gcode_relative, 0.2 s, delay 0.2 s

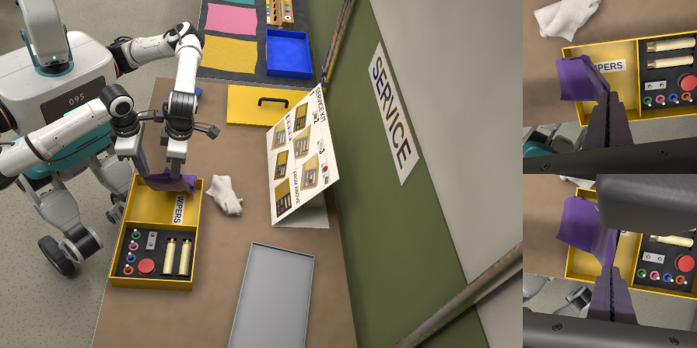R 437 1 205, 11 10 -99, 68 -74 0, 2. L 500 59 207, -7 -6 -100, 67 -74 0, 2. Base. Camera 1078 -420 1131, -34 54 -77, 75 65 13

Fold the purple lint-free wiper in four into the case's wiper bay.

T1 G91 G1 X3.5 Y-4.0 Z-10.1 A0.0 B0.0 C0.0 S0.0
T2 G91 G1 X3.7 Y-4.5 Z-10.1 A0.0 B0.0 C0.0 S0.0
